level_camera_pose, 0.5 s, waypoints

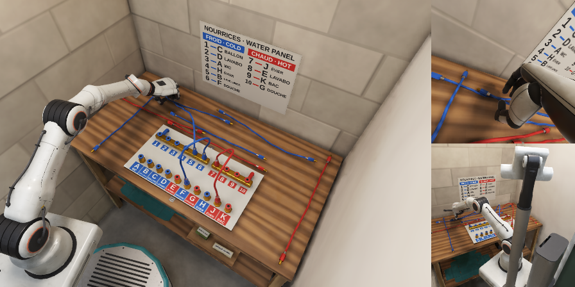R -248 1057 1078, 9 98 20, 76 -20 61, 10, tips 24 44 155, 25 89 157, 9 62 105, -14 57 94, -30 55 85. Base. Camera 1124, 0 80 59, 100 0 0
R438764519509598520576480561010t500500500i500500500m500500500r500500500l500500500 B500500500

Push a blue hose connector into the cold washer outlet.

R439770528502596527583483554009
